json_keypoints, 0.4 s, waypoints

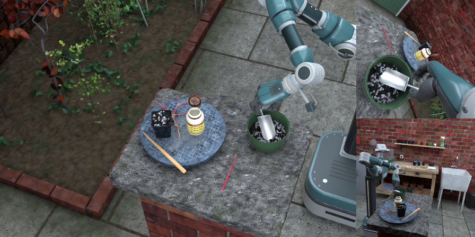R 391 -371 107, -17 -23 -96, 57 -82 10, 27, tips 15 26 124, 23 68 126, 6 68 125, -10 41 65, -21 39 59. Camera 1463 -123 1416, -55 -30 -78, -40 91 -7
{"arm": {"points": [411.2, -342.9, 221.9, 377.9, -351.9, 104.6, 404.5, -390.2, 109.3], "thumb": [14.6, 25.8, 124.3], "index": [23.2, 67.8, 125.8], "middle": [6.2, 67.6, 125.3], "ring": [-9.8, 40.9, 65.4], "little": [-21.4, 39.1, 59.1]}}

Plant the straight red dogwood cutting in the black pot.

{"arm": {"points": [415.6, -335.4, 298.5, 382.2, -344.1, 181.2, 409.1, -382.8, 186.0], "thumb": [14.7, 25.9, 124.3], "index": [23.1, 67.9, 125.8], "middle": [6.1, 68.2, 125.3], "ring": [-9.9, 39.9, 65.8], "little": [-21.3, 39.2, 58.9]}}
